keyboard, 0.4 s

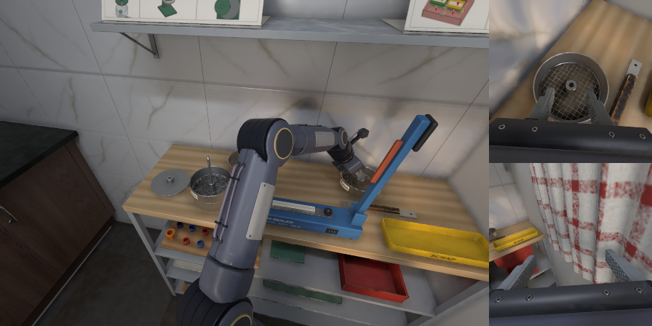R 474 363 -263, 70 28 66, 68 1 -73, 110. L 406 536 591, 64 75 18, 26 0 -96, 50. Base. Head 52 40. Camera 1467, 0 64 77, 100 0 0

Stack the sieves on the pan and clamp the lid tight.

L> d28 f40 w6
